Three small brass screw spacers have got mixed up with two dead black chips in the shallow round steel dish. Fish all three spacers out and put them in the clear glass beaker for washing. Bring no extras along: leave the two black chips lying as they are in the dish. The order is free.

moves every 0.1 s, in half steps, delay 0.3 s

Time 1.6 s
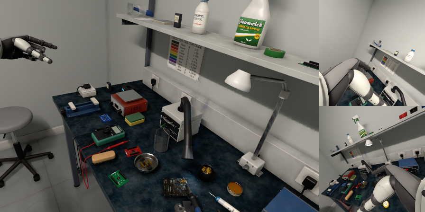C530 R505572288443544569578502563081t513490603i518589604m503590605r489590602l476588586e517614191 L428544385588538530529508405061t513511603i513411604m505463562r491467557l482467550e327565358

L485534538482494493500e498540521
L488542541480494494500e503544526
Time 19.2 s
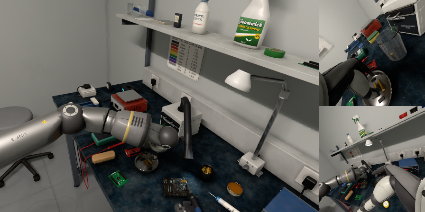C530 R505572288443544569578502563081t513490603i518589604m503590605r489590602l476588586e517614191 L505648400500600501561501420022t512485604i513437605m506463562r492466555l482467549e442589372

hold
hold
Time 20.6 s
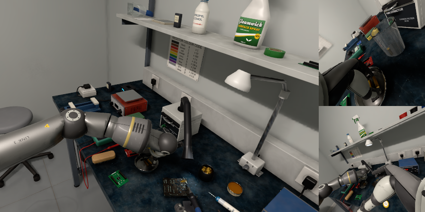C530 R505572288443544569578502563081t513490603i518589604m503590605r489590602l476588586e517614191 L505654400500600501561501421020t512483604i513439605m506463562r492466555l482467550e442592372

Lt500497499i500504499
Lm500500498r500500499l501499499
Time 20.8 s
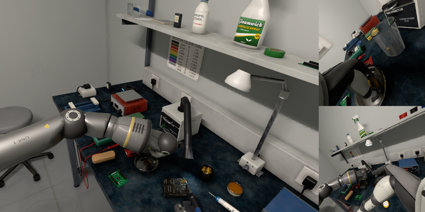C530 R505572288443544569578502563081t513490603i518589604m503590605r489590602l476588586e516614191 L505654400500600501561501421017t512482605i513441606m506463562r492466555l482467550e443593372

Lt501498499r500500498l501499498
L500496500m500500498
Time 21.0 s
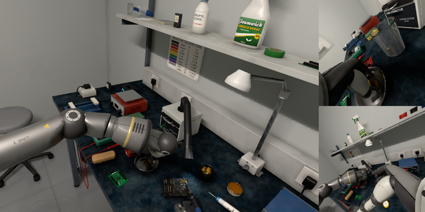C530 R505572288443544569578502563081t513490603i518589604m503590605r489590602l476588586e516614191 L505654400500600501561501421016t512481605i512441606m506463562r492466555l482467550e443593372

L500484500
L500470502
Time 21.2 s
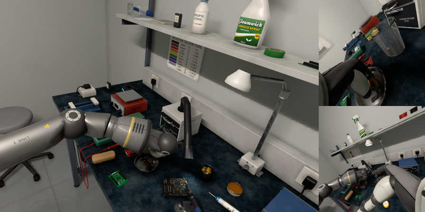C530 R505572288443544569578502563081t513490603i518589604m503590605r489590602l476588586e517614191 L505654400500600501561501421016t512481604i512442605m506463561r492466554l482467549e443593372

L500460502500502500500
L503452506500514500500
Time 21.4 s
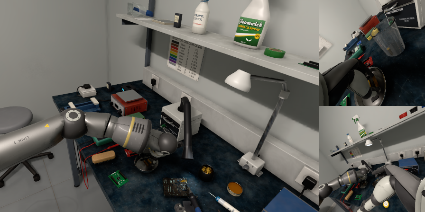C530 R506572288443544569578502563081t513490603i518589604m503590605r489590602l476588586e517614191 L505653400499600501561501421017t513482604i512442605m506463560r492466554l482467548e442592372

L507446513500526500500
L510442522500532500500
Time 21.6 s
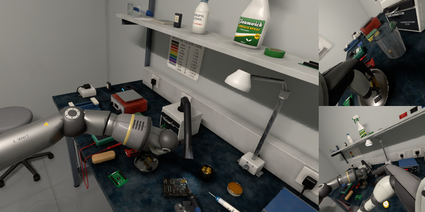C530 R505572288443544569578502563081t513490603i518589604m503590605r489590602l476588586e517614191 L505649401499600501561501420017t513482604i512442605m506463560r492466553l482467548e442590372

L512446530500536500500
L518456539500538500500
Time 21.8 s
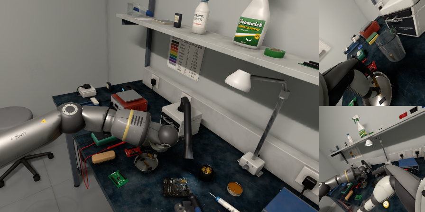C530 R505572288443544569578502563081t513490603i518589604m503590605r489590602l476588586e517614191 L505645401499600501555501417017t513482604i512442605m506463560r492466553l482467548e441588373

L522466549500536500500
L524476552500536500500t499497500m500500499r500500499l500500499
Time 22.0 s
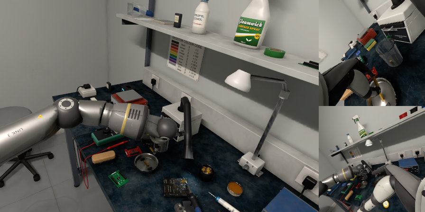C530 R505572288443544569578502563081t513490603i518589604m503590605r489590602l476588586e516614191 L507637405500600501541501409017t513482604i512442605m506463560r492466553l482467548e438583374

L525482554500536500500
L525492556500536500500
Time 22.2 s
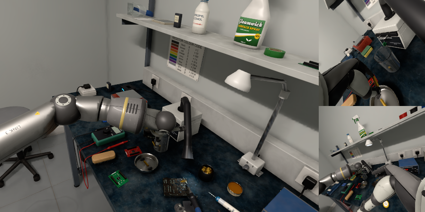C530 R505572288443544569578502563081t513490603i518589604m503590605r489590602l476588586e517614191 L509633410500600501528501404017t513482604i512442605m506463560r492466553l482467548e437581375

L525498554500536500500
L522502549500532500500
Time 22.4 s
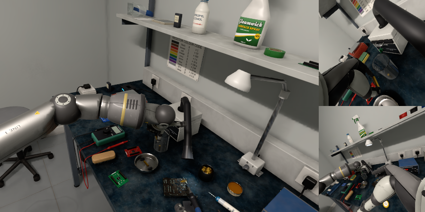C530 R505572288443544569578502563081t513490603i518589604m503590605r489590602l476588586e517614191 L512631416499600501515501401017t512482604i512442605m506463559r492466553l482467548e437582375

L518504539500524498500
L511504526502516498500
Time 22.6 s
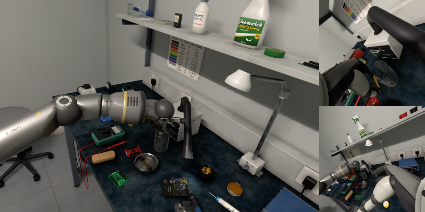C530 R505572288443544569578502563081t513490603i518589604m503590605r489590602l476588586e517614191 L514631422499600500502500400017t512482604i512442605m506463559r492466553l482467547e438583374

L507504515502510500500
L503502507500506500500
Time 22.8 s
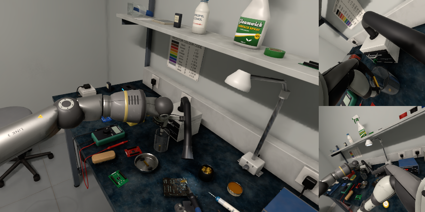C530 R505572288443544569578502563081t513490603i518589604m503590605r489590602l476588586e517614191 L516631427500600500492500400016t512482604i512442605m506463559r492466553l482467547e440585374

hold
hold
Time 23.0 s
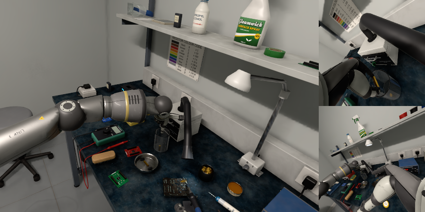C530 R505572288443544569578502563081t513490603i518589604m503590605r489590602l476588586e517614191 L517632429500600501488501401016t512482604i512442605m506463559r492466553l482467547e440586373

hold
L500506500
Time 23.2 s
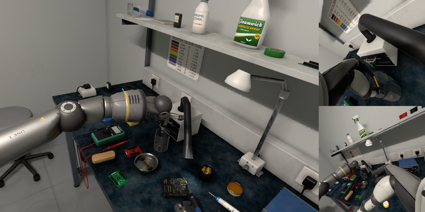C530 R505572288443544569578502563081t513490603i518589604m503590605r489590602l476588586e517614191 L517632429500600500487500401016t512482604i512442605m506463559r492466553l482467547e441587373

L500512500
L500518500
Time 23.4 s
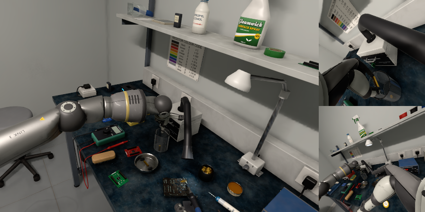C530 R505572288443544569578502563081t513490603i518589604m503590605r489590602l476588586e517614191 L517632429500600500487500401016t512482604i512442605m506463559r492466553l482467547e440587373

L500518500
L500516500
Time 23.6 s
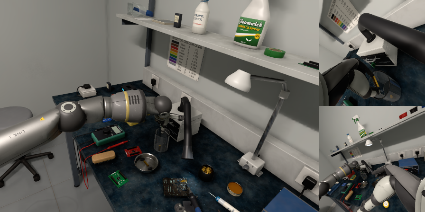C530 R505572288443544569578502563081t513490603i518589604m503590605r489590602l476588586e517614191 L517633429500600501487501401016t512482604i512442605m506463559r492466553l482467547e440587373

L500510500t500498500i500502500
Lt500499500i500501500
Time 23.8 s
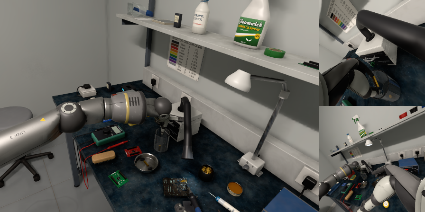C530 R505572288443544569578502563081t513490603i518589604m503590605r489590602l476588586e517614191 L517635429500600501487501401016t512482604i512442605m506463559r492466553l482467547e440588373

Lt500501500i500499500
hold
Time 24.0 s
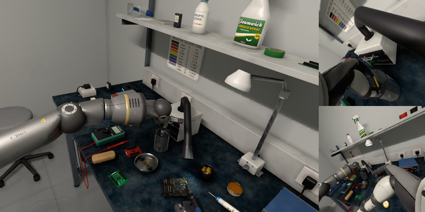C530 R505572288443544569578502563081t513490603i518589604m503590605r489590602l476588586e517614191 L517636429500600501487501401017t512482605i512442605m506463559r492466553l482467547e440589374

Lt500501500i500499500
Lt500501500i500499500
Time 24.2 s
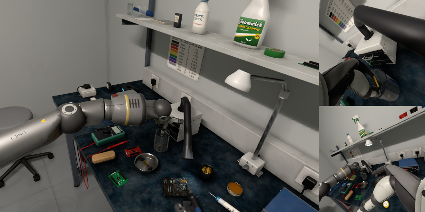C530 R505572288443544569578502563081t513490603i518589604m503590605r489590602l476588586e517614191 L517636429500600501487501401017t512482605i512441605m506463559r492466553l482467547e440589374

Li500498500m500500501r500500501l500500501
Lt501501500i500498500m500500502r500500502
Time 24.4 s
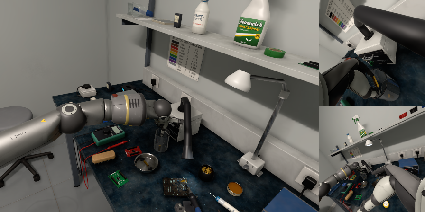C530 R505572288443544569578502563081t513490603i518589604m503590605r489590602l476588586e517614191 L517636429500600501487501401018t512483605i512441605m506463559r492466553l482467547e440589374

L500498500
L500490500i500499500m500500502r500500502l500500501
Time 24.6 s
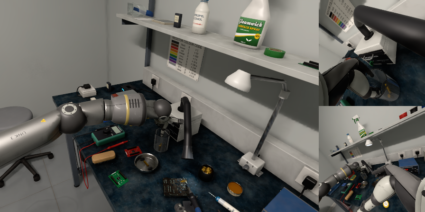C530 R505572288443544569578502563081t513490603i518589604m503590605r489590602l476588586e517614191 L517636429500600501487501401019t512483605i512440605m506463559r492466553l482467548e440589374

L500480500l500500501
L500476500
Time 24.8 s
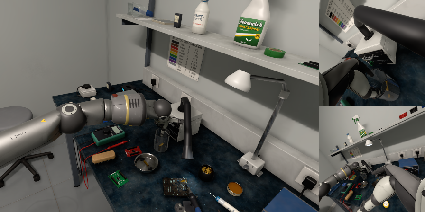C530 R505572288443544569578502563081t513490603i518589604m503590605r489590602l476588586e517614191 L517636429500600501487501401020t512484605i512439605m506463561r492466554l482467548e440589374

L500480500
L500488500
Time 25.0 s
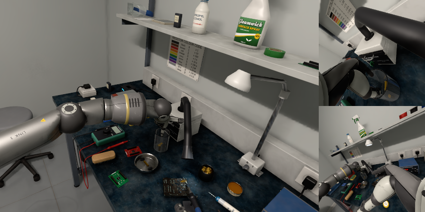C530 R505572288443544569578502563081t513490603i518589604m503590605r489590602l476588586e517614191 L517634429500600501487501401020t512484605i512438605m506464562r492466555l482467549e440588373

hold
hold
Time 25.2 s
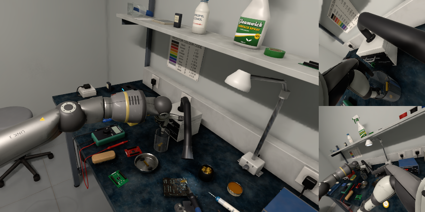C530 R505572288443544569578502563081t513490603i518589604m503590605r489590602l476588586e517614191 L517632429500600501487501401020t512484605i512438605m506464562r492466555l482467549e441587373

hold
Lt500501500i500499500
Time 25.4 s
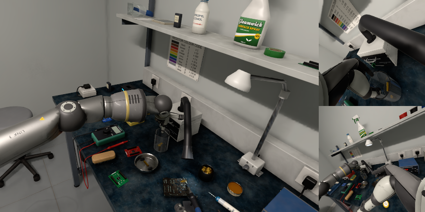C530 R505572288443544569578502563081t513490603i518589604m503590605r489590602l476588586e517614191 L517631429500600500487500401020t512484605i512438605m506464562r492466555l482467549e441586373

Lt500506501i500492501
Lt500516501i500482501
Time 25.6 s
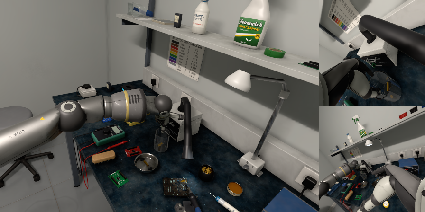C530 R505572288443544569578502563081t513490603i518589604m503590605r489590602l476588586e517614191 L517631429500600500487500401020t512484605i512438605m506463562r492466555l482467549e441586373

Lt500523499i500479499
Lt500521498i500481497
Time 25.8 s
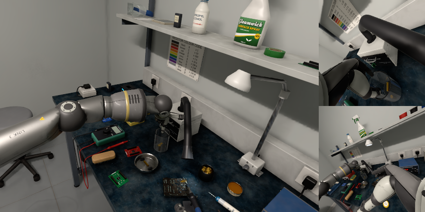C530 R505572288443544569578502563081t513490603i518589604m503590605r489590602l476588586e517614191 L517631429500600501487501401023t512485605i512436606m506463562r492466555l482467549e441586373

hold
hold
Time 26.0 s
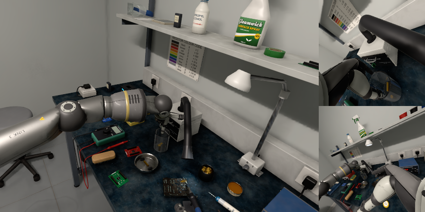C530 R505572288443544569578502563081t513490603i518589604m503590605r489590602l476588586e517614191 L517631429500600501487501401042t512497606i512422606m506463562r492466555l482467549e441586373

Li501499500
hold
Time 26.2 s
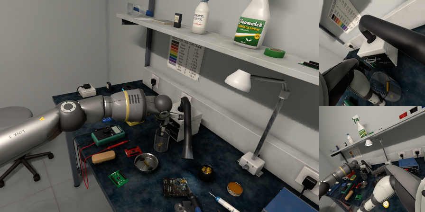C530 R505572288443544569578502563081t513490603i518589604m503590605r489590602l476588586e517614191 L517631429500600501487501401059t512509604i512412604m506463562r492466555l482467549e441586373

L500498498t500493501i500503501l500501501
L497492493500502500500t501490498i500506501
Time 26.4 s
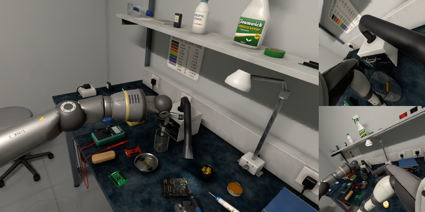C530 R505572288443544569578502563081t513490603i518589604m503590605r489590602l476588586e517614191 L517631429500600501487501401061t512510603i512411604m506463562r492466555l482467549e441586373

L491486485500508500500t500487493i500509498
L485486474500516500500t500488488i500510493
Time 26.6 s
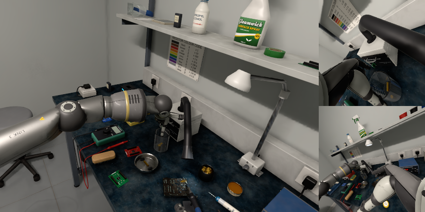C530 R505572288443544569578502563081t513490603i518589604m503590605r489590602l476588586e517614191 L517631429500600500487500401059t512509604i513412604m506463562r492466555l482467549e440586373

L478494461500524500500t500489488i500510489
L474502452500528500500t501490493i500510489
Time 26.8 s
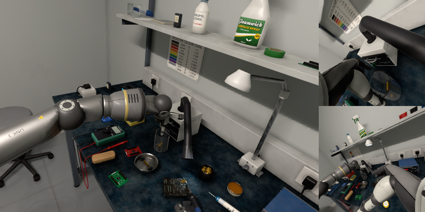C530 R506572288443544569578502563081t513490603i518589604m503590605r489590602l476588586e517614191 L516630427500600501484501401047t513500602i513418605m506463562r492466555l482468550e438584375

L472510448498530500500t501490497i501510493
L474516448498532500500t501490499i501510497
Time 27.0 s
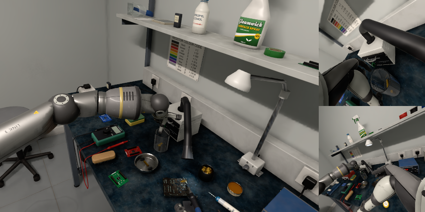C530 R505572288443544569578502563081t513490603i518589604m503590605r489590602l476588586e516614191 L514629423500600501476501403036t513493594i513425599m506463562r492466555l482468550e431582379

L474520450500532500500t501490499i501510499e447492522
L474526452500532500500t501492500i501510500
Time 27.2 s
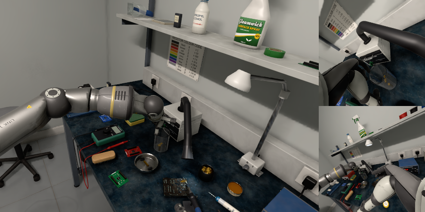C530 R505572288443544569578502563081t513490603i518589604m503590605r489590602l476588586e516614191 L511630418500600501466501406027t514487591i513432592m506463562r492466555l482468550e424580383

L477532456498532500500t500495500i500505500
L478540459498532502500t500497500i500505500
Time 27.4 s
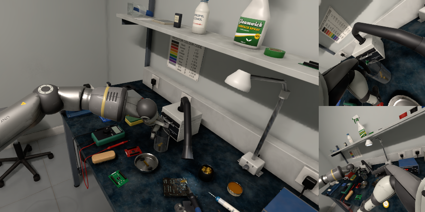C530 R505572288443544569578502563081t513490603i518589604m503590605r489590602l476588586e516614191 L508632412500600501454501411018t514481591i514438592m506463562r492466555l482468550e418580385

L481542465498530502500t499505499i500503499
L484542469500528500500i500503499m500500499r500500499l501499499
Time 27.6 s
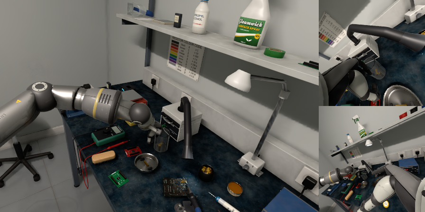C530 R505572288443544569578502563081t513490603i518589604m503590605r489590602l476588586e516614191 L506635407500600501444501417011t515477591i514443592m506463562r492466555l482468550e413580387

L487540476500526500500t500502500i500502500m499500501r499500500l501500500
L491536483498522500500t501497500r500500501
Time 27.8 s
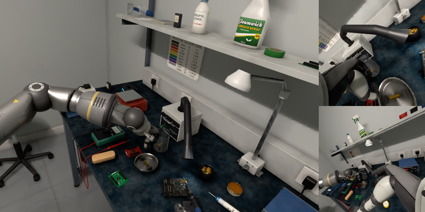C530 R505572288443544569578502563081t513490603i518589604m503590605r489590602l476588586e516614191 L504640403500600500435500424010t514476591i514445592m506463562r492466555l482468550e410582389

L494532489498518500500r500500501
L497526493500514500500t500499500i500501500
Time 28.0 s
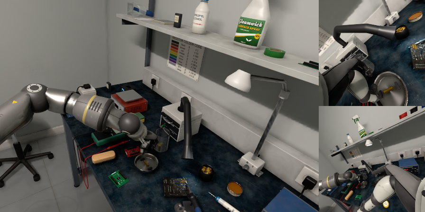C530 R505572288443544569578502563081t513490603i518589604m503590605r489590602l476588586e516614191 L502644400500600501427500431013t514480590i515446591m506464562r492466555l482467550e407584390

L497520496500508500500t500499499i500502499m500500499r500500499l500500499
L497516496500504500500t500499500i500500499m501500500l500499500
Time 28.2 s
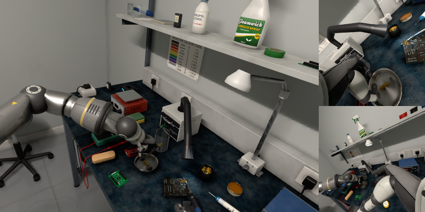C530 R505572288443544569578502563081t513490603i518589604m503590605r489590602l476588586e516614191 L502648399500600500423500436010t515477590i515446592m505464562r492466556l482467550e406586391

L500510498i500501500
L500504500i500501500m500500499r500500499l500500499
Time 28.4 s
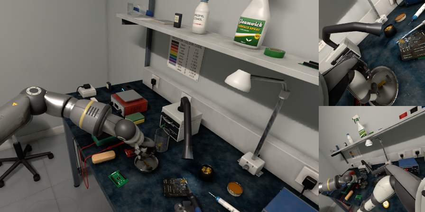C530 R505572288443544569578502563081t513490603i518589604m503590605r489590602l476588586e516614191 L501650398500600500421500439009t515477590i515447591m505464562r492466556l482467550e406587391

Lm500500498r500500498
Li500499500m499500500r500500501l500501500
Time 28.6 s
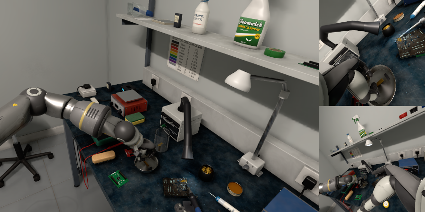C530 R505572288443544569578502563081t513490603i518589604m503590605r489590602l476588586e516614191 L501651398500600500420500440008t515476590i515447591m506464562r492466555l482467550e406588391

Lt500499500m500500501l500500501
hold
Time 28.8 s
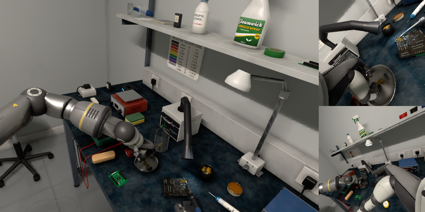C530 R505572288443544569578502563081t513490603i518589604m503590605r489590602l476588586e516614191 L501651398500600500420500440008t515476590i515448591m505464561r492466554l482467549e406588391

hold
L500508500
